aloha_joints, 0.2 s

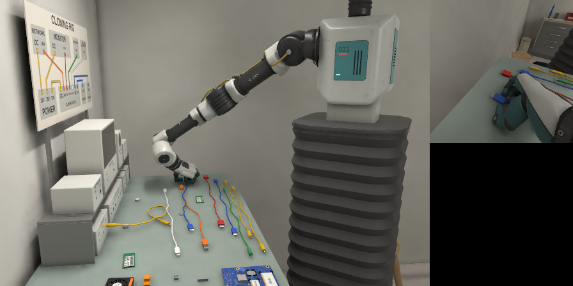R joints -14 58 31 -129 90 5, -29 -664 -3, -37 -37 -86, -71 70 0, 14, tips 18 27 106, 17 68 108, 7 44 74, -10 40 66, -21 39 59. Torso joints 446. Base. Camera 1115 190 470, -83 -51 -21, -52 85 0
[-0.237, 1.012, 0.544, -2.256, 1.566, 0.091, 0.15, 0.018, 0.027, 0.106, 0.017, 0.068, 0.108, 0.007, 0.044, 0.074, -0.010, 0.040, 0.066, -0.021, 0.039, 0.059, 0.446, 0.000, 0.000, 0.000]

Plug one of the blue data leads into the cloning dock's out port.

[-0.239, 1.013, 0.548, -2.254, 1.568, 0.095, 0.16, 0.018, 0.026, 0.106, 0.017, 0.068, 0.108, 0.007, 0.043, 0.073, -0.010, 0.040, 0.065, -0.021, 0.039, 0.060, 0.446, 0.000, 0.000, 0.000]
